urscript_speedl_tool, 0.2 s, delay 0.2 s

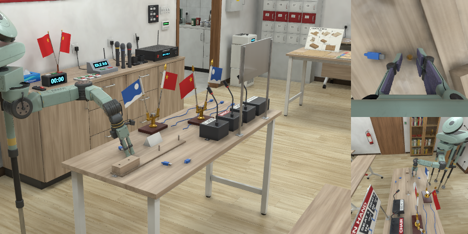R -229 819 1990, 26 95 17, 55 0 -83, 35. Base. Camera 1625, 0 31 95, 100 -1 0

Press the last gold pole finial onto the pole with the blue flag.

speedl(in_tool([0.000, 0.000, 0.000, 0.00, 0.00, 0.00]), a=5)
rq_move(240)
set_base([0.000, 0.000, 0.00])
